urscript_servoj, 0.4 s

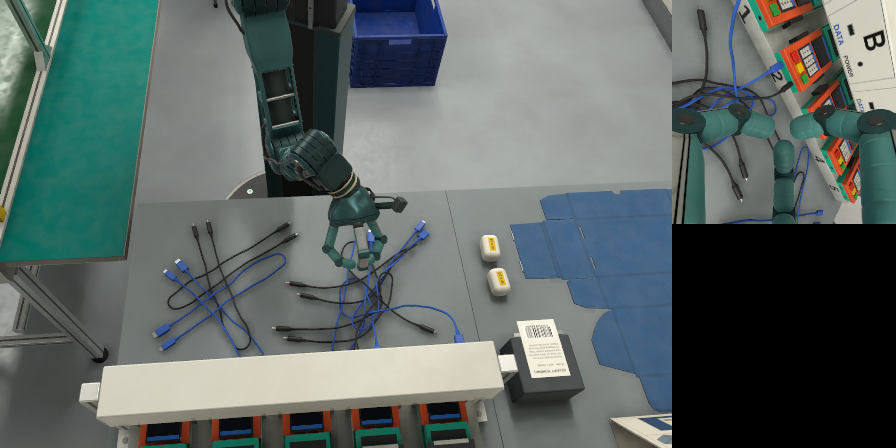R joints -40 20 126 33 -111 76, 423 345 168, 64 41 -66, 74 -57 36, 16, tips 0 -18 135, 13 7 135, -14 8 135. Torso joints 600. Base. Camera 887 429 1086, -50 -15 -85, -35 94 4
servoj([-0.7059, 0.3544, 2.2014, 0.5735, -1.9444, 1.3230])
rq_move(228)
set_thumb([0.000, -0.018, 0.135])
set_index([0.013, 0.007, 0.135])
set_middle([-0.014, 0.008, 0.135])
set_torso([0.600])
set_base([0.000, 0.000, 0.0000])

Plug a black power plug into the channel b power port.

servoj([-0.8333, 0.2487, 2.3163, 0.6036, -1.9404, 1.1569])
rq_move(219)
set_thumb([0.000, -0.019, 0.137])
set_index([0.016, 0.010, 0.136])
set_middle([-0.016, 0.009, 0.136])
set_base([0.000, 0.000, -0.0004])
